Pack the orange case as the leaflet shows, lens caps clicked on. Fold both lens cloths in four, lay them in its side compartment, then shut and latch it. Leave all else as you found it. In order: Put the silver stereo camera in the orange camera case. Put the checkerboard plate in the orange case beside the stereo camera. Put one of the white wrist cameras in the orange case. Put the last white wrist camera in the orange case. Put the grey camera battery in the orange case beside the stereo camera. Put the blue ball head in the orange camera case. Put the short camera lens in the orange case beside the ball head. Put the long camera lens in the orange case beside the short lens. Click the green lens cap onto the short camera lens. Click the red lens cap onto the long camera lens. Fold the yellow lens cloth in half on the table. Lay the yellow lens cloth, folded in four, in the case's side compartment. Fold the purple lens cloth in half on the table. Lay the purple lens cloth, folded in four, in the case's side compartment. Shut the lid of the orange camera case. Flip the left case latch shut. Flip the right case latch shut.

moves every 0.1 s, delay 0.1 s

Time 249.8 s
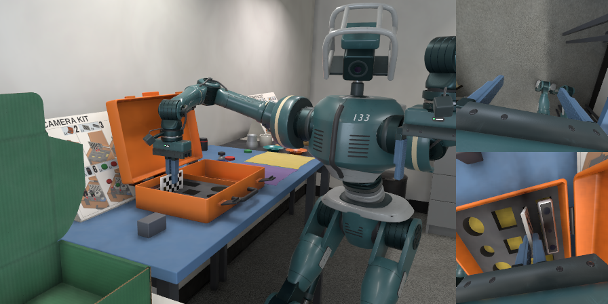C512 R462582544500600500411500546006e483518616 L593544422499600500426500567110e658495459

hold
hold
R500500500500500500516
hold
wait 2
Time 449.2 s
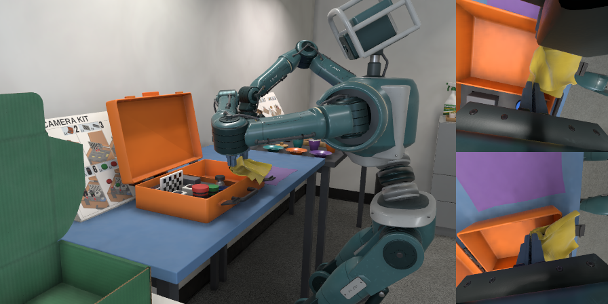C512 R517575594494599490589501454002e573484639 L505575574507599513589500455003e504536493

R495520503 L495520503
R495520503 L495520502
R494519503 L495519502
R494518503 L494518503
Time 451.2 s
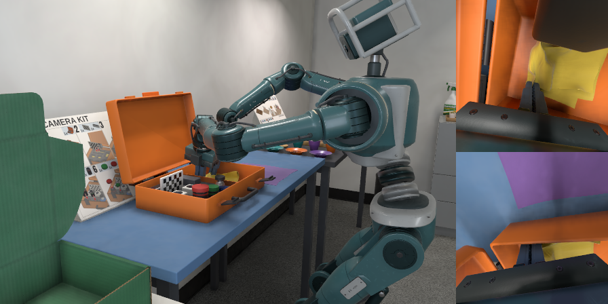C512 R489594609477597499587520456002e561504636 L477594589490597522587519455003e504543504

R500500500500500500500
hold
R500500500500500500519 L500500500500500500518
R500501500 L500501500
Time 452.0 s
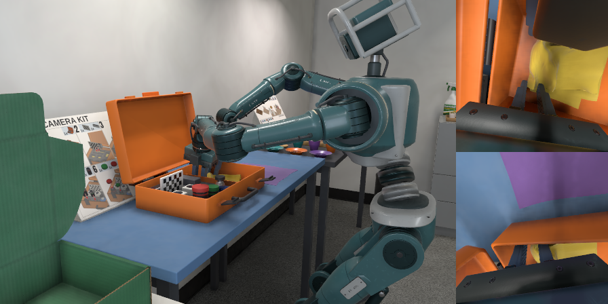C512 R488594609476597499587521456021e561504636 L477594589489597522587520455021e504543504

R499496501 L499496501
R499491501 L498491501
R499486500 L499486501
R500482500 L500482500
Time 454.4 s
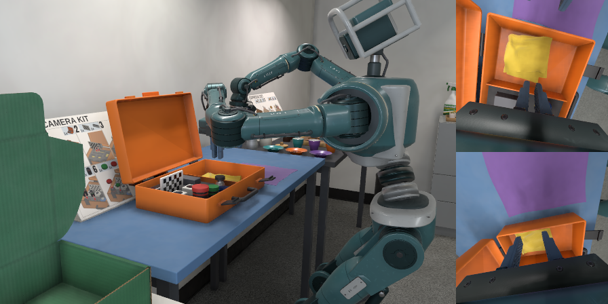C512 R509567613490599491589505454040e577486649 L494570580504599514589503454011e503533500

R526502535502501497500 L512514496
R527503535502501497500 L511515496499500499497
R528506535502501497500e524505525 L510515497498500499500
R528507535503502497500e525513529 L509514498498500499500
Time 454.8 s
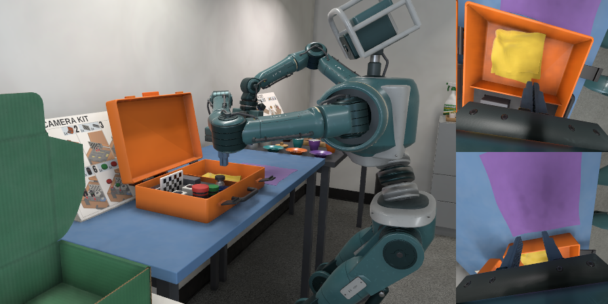C512 R521568628493600493588503454040e588484660 L500576579505599512589501455000e503536498

R527509534503502497500e524516527 L509515498
R526510533503501496500e524520526 L508516498
R525511532502501496500e523524525 L507517499
R523513531502502497500e522522521 L507517499
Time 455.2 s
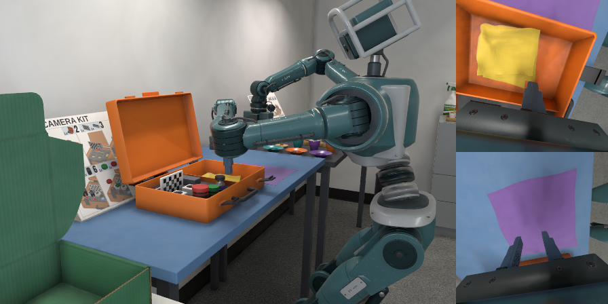C512 R532572643497600497588501452040e599491672 L504583578506599511589500455000e504539497

R520516530502501498500e521522518 L506517499
R518519527e519521515 L503517499
R514522523501500499500e516519512 L501515500
R511522518e510520509 L500512500
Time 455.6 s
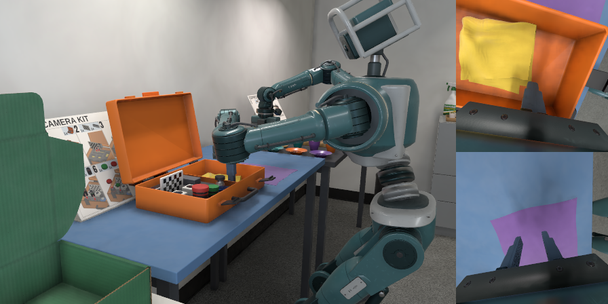C512 R541578657500600500587500451040e609501681 L506591578506599511589500455000e505542497

R507517512e509516507 L500509500
R505512508e506509504 L500506500
L500503500
hold
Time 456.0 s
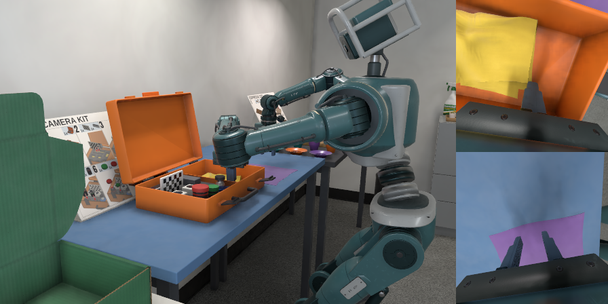C512 R545586663500600500587500451040e613508684 L506595578506599511589500455000e505544497

R499500500
hold
hold
L498501501
L496501503
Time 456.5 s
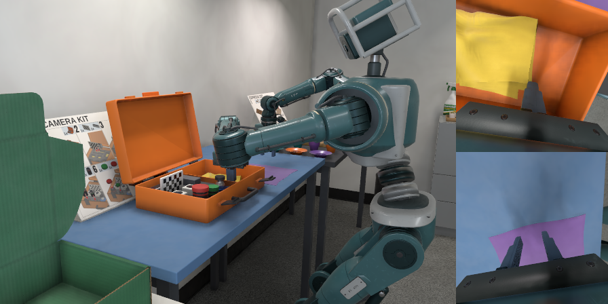C512 R545587663500600500587500451040e613508684 L506595578506599511589500455000e505544497

L497501502
L499501501
L500502500
L500502500
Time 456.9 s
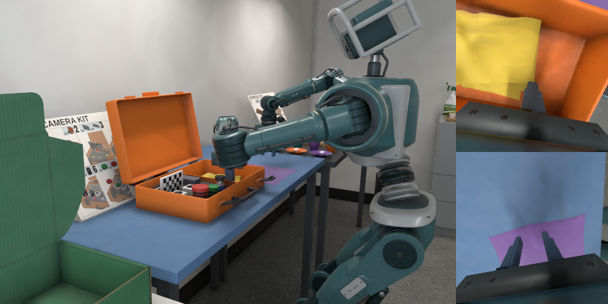C512 R545587663500600500587500451040e613508684 L505596578506599511589500455000e505544497

L500502500
L500502500
L499502498
L497502496
L496502495
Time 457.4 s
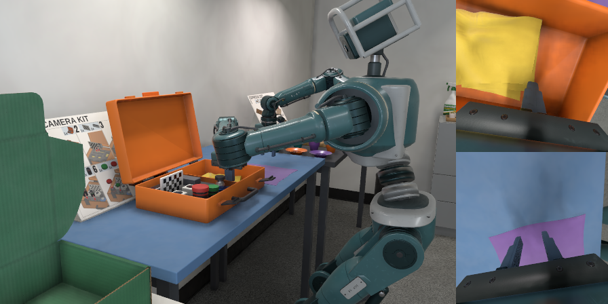C512 R545587663500600500587500451040e613508684 L504596578505599511589500455000e505545497

L496502495
L496502495
L496502495
L497502494
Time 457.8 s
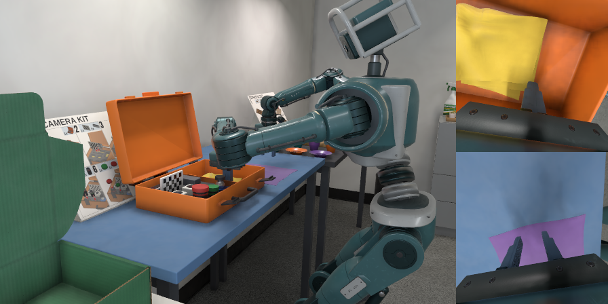C512 R545587663500600500587500451040e613508684 L503596576505599511589500455000e506544495

R500500500 L497502495
L498502497
hold
hold
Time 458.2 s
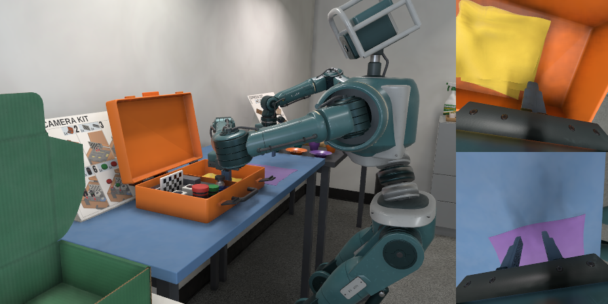C512 R545587663500600500587500451040e613508684 L502596575506599511589500455000e506544494

L499490499
L499477500
L500471504
L502473508
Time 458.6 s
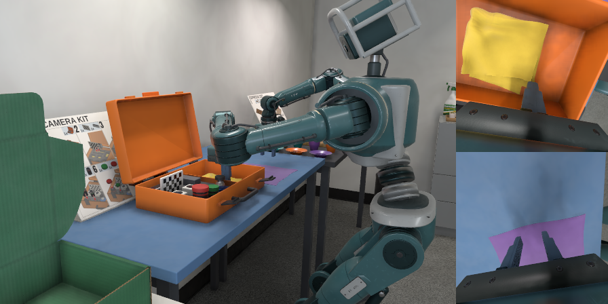C512 R545587663500600500587500451040e613508684 L502590575506599511589500455000e505542494

L503474514
L503477517
L502486511
hold
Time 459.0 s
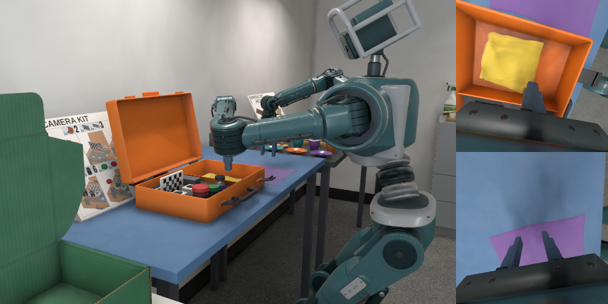C512 R545587663500600500587500451040e613508684 L503579581506599510589500455000e504538500

L500500500
hold
L501500501500500500540
L502496505499501500500
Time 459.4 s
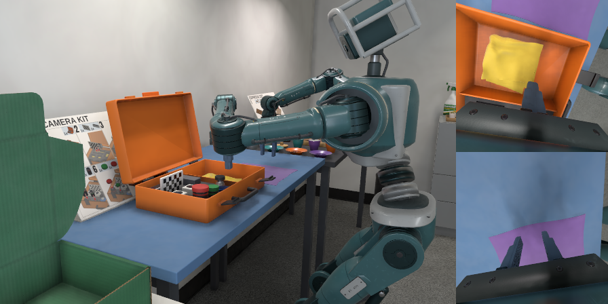C512 R545587663500600500587500451040e613508684 L503579581506599510589500455000e503537501

L503492511498501501500
L505489519497502502500
L508487525496502502500
L509488528496502503500
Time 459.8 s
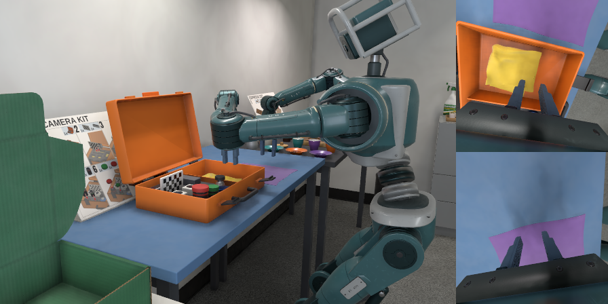C512 R545587663500600500587500451040e613508684 L505575587504600507588500453034e503536508

L510492529495503503500
L511497531496502502500e506491539
L512502533498501502500e508494537
L512507534e509498532
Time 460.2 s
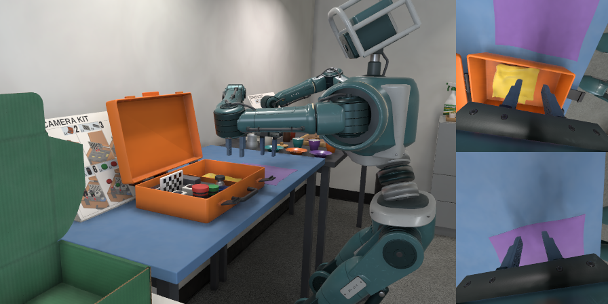C512 R545586663500600500587500451040e613508684 L510572601501600500587499450040e504531525

L512511532
L511515525
L509520517
L505524510
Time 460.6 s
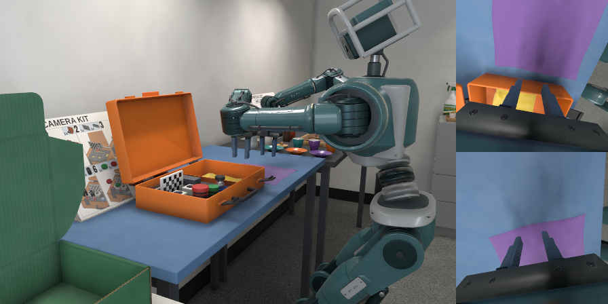C512 R545586663500600500587500451040e613508684 L515578613500600500587500450040e508532538

L503524505
L501520502
L501513501
L501507500
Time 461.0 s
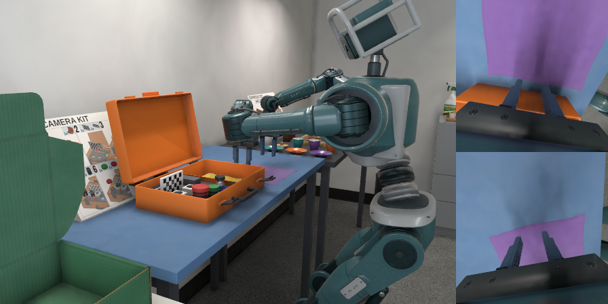C512 R545587663500600500587500451040e613508684 L516587616500600500587500450040e510537541

L500502500
hold
hold
R500507500 L502505500
R500513500 L503510499
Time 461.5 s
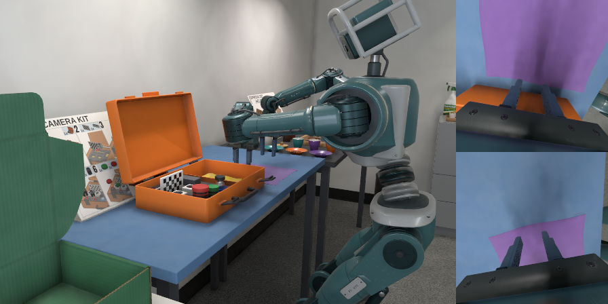C512 R545587663500600500587500451040e613508684 L516588616500600500587500450040e510538541

R499516500 L504512499
R499516500 L504512499
R499515499 L503512499
R500514499500501500500 L503511499
